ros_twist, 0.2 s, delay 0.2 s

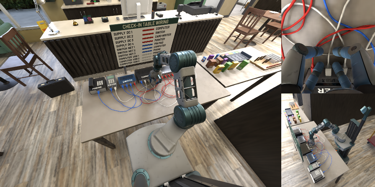R 585 -178 34, 6 0 -100, 70 71 4, 37, tips 0 -28 158, 28 0 157, 0 28 157, -28 0 158. Base. Head -17 54. Camera 10 141 720, 56 -17 -81, -30 -95 0

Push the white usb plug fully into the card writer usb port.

twist: {linear: {x: -0.085, y: -0.042, z: 0.065}, angular: {x: 0.00, y: -0.01, z: -0.04}}
gripper: {position: 0.038}
thumb: {thumb_x: 0.000, thumb_y: 0.000, thumb_z: 0.000}
index: {index_x: 0.000, index_y: 0.000, index_z: 0.000}
middle: {middle_x: 0.000, middle_y: 0.000, middle_z: 0.000}
ring: {ring_x: 0.000, ring_y: 0.000, ring_z: 0.000}
cmd_vel: {linear: {x: 0.000, y: 0.000}, angular: {z: 0.00}}
head: {pan: 0.00, tilt: 0.00}
